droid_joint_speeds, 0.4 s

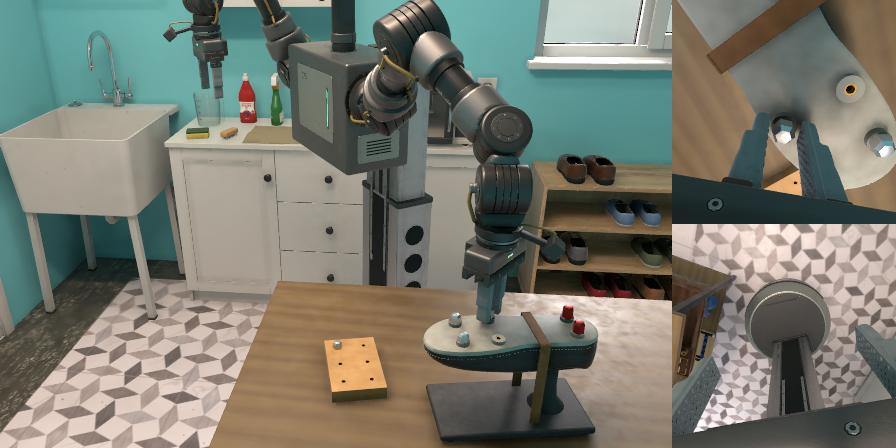R joints 159 7 -122 113 -40 54 -159, 382 -64 398, 0 0 -100, 0 -100 0, 110. L joints -33 134 -81 86 35 39 -128, 186 787 186, 0 -1 -100, 93 36 0, 24. Torso joints 740. Camera 765 1437 726, -39 -82 -42, -90 44 -1

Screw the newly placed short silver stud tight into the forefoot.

[0.00, 0.00, 0.00, 0.00, 0.00, 0.01, 0.00, 0.00, 0.33, -0.02, 0.19, 0.05, -0.63, 0.09, 1.86, 0.78, -0.002]
